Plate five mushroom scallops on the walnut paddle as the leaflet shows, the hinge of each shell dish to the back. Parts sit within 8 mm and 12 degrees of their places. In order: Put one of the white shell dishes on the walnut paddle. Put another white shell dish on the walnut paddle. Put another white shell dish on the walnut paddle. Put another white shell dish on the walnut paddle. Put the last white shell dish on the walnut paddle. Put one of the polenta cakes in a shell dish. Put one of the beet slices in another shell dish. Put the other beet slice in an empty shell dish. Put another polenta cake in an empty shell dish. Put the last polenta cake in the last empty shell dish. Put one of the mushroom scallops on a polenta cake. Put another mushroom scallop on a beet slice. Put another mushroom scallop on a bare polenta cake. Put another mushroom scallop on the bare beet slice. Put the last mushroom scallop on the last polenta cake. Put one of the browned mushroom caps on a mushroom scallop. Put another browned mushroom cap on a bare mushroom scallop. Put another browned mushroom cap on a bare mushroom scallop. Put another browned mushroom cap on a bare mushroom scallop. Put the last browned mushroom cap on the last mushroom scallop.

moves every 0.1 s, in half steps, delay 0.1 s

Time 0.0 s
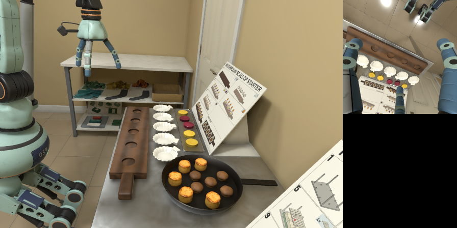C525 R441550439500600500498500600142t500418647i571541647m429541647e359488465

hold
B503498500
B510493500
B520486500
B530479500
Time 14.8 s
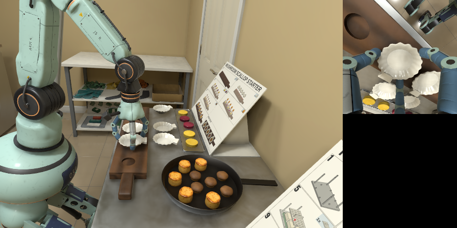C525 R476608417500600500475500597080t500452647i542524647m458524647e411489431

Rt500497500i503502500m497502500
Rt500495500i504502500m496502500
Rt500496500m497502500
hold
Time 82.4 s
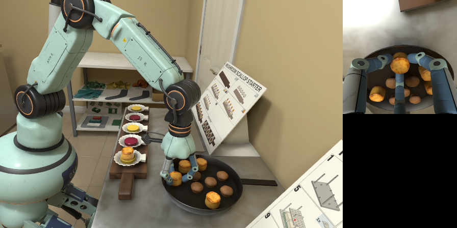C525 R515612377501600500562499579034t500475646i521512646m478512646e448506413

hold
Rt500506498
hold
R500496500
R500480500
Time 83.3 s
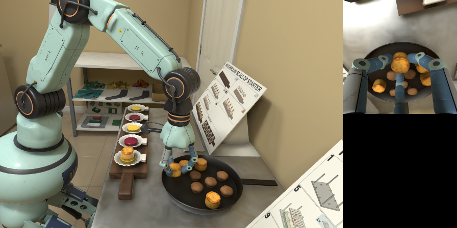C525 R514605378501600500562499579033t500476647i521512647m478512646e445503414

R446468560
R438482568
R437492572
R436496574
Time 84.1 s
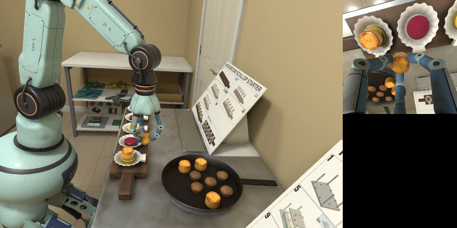C525 R487596408501600500562500579033t500476647i521512647m478512646e417490430

R471500531
R485498517
hold
hold
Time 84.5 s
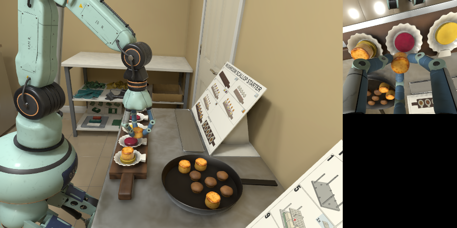C525 R482596414501600500562500579033t500476647i521512647m478512646e409488432

hold
R486504506
R472510513
R469518516
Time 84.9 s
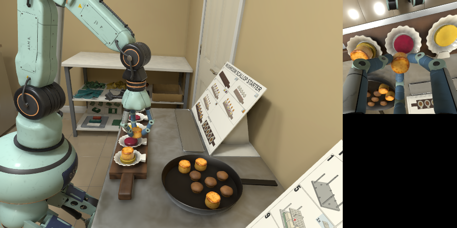C525 R481597414501600500562500579033t500476647i521512647m478512646e409488432

R475524514
R488524507
R496520501t500504498i495497498m505497498
R500512500t500502499i498499499m502499499
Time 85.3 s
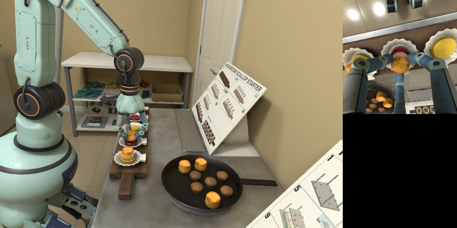C525 R475602417501600500562499579033t500476647i521512647m478512646e406488432

Rt500499500i501501500m499501500
Rt500497500i503502500m497502500
Rt500495500i504502500m496502500
Rt500494500i504502500m495503500
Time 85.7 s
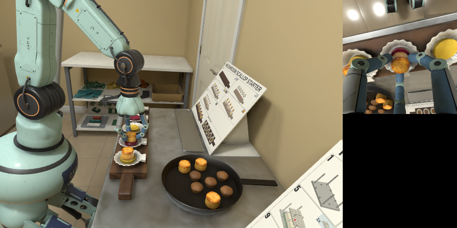C525 R475603417501600500562499579038t500474647i523514647m476514647e407488432

Rt500496500m498501500
hold
hold
hold
R500482500t500499500i501501500m499501500
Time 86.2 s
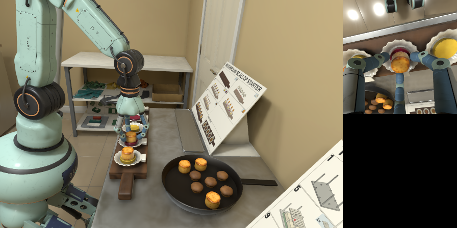C525 R475603417501600500562499579045t500469647i527515647m473515647e407488432

R503466497
R514468485
R533480470
R553492452
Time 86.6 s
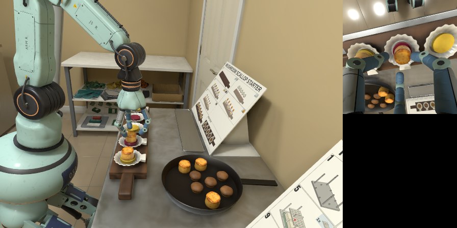C525 R478597415501600500562499579047t500468647i527516647m472516647e405488433

R566500439
R572506433
R575510431
R575510431
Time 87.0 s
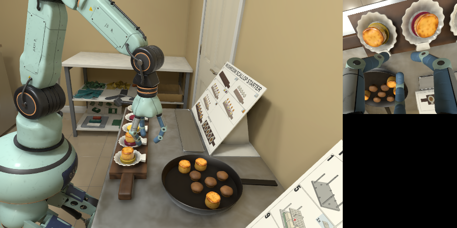C525 R492597402500600501562499579048t500468647i528516647m472516647e420491429

R575510431
R575512431
R575512431
R575510431
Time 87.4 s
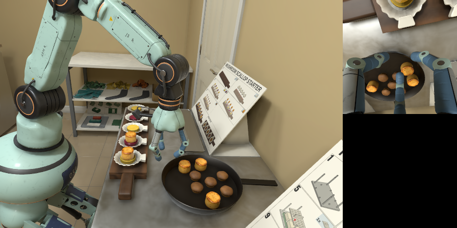C525 R508599386500600501562499579048t500468647i528516647m472516647e436498421

R575510431
R575512431
R575512431
R572510435
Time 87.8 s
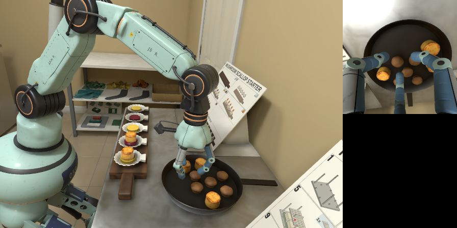C525 R523601373500600501562500579048t500468647i528516647m472516647e451509411

R566510439
R551508452
R534504468
R517502484
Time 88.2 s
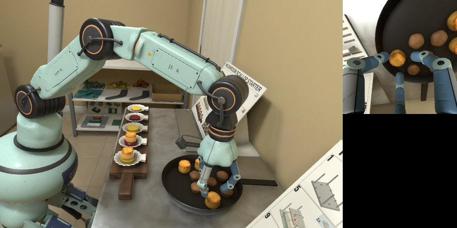C525 R537603359500600501562500579048t500468647i528516647m472516647e462524401

R505500495
hold
hold
R499522502
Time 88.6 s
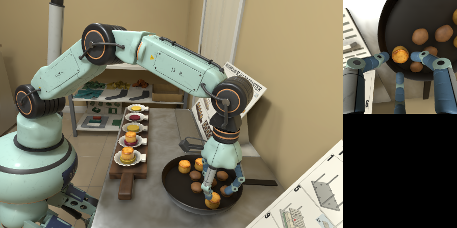C525 R539603358501600500562500579048t500468647i528516647m472516647e464526400

R502542501
R502542501
R500532500
R500516500
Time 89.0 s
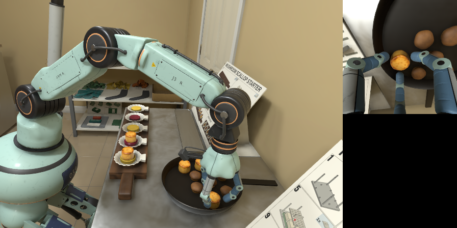C525 R539611358500600500562500579048t500468647i528516647m472516647e465528399

R500506500
hold
Rt500512500i489493500m510494500
hold
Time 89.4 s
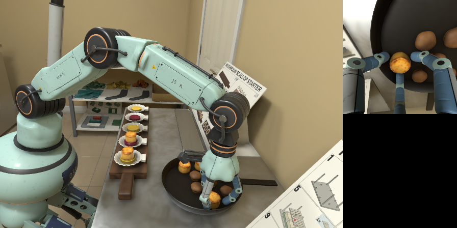C525 R539612358501600500562500579047t500469647i527516647m472516647e465529399

Rt500512500i489494500m511494500
Rt500502498i496498497m503498498
Rt500504497i492495495m507496496
hold
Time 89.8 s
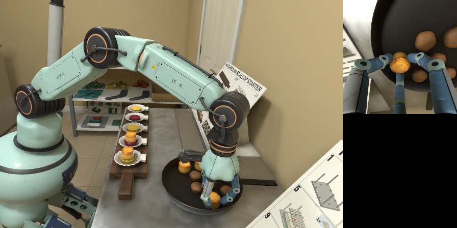C525 R539612358501600500562500579034t500476648i522513648m478513648e465528399

Ri494496497
Rt500505498m506497497
hold
hold
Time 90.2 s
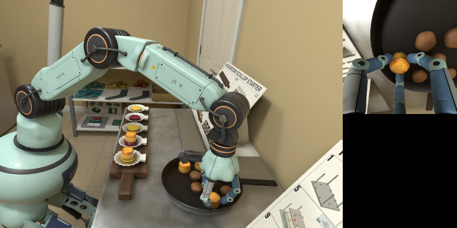C525 R539612358501600500562500579033t500476646i521512647m478512646e465528399

R500478500
R497456503
R488442515
R477440531500502500500
